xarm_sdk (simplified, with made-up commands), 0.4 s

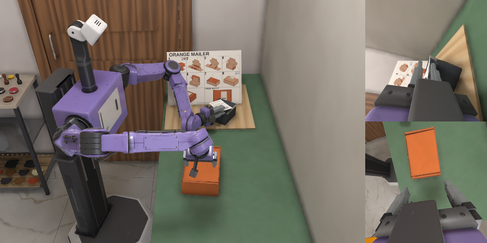R 577 -196 1041, -7 45 -89, 98 17 1, 92. L 562 349 906, 63 78 -3, 6 -9 -99, 21. Base. Camera 804 -1181 2000, -23 77 -60, 96 26 -3
right.set_servo_cartesian([577.4, -196.4, 1040.7, 179.5, -26.9, 100.2])
right.set_gripper_position(831)
left.set_servo_cartesian([562.5, 349.3, 906.3, -91.7, -6.0, -38.6])
left.set_gripper_position(186)
base.move(0.0, 0.0, 0.0)

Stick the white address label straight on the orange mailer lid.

right.set_servo_cartesian([581.6, -193.3, 1039.1, 179.8, -26.8, 100.0])
left.set_servo_cartesian([572.2, 348.9, 889.2, -95.9, -9.0, -25.1])
left.set_gripper_position(235)
base.move(0.2, 0.0, 0.0)
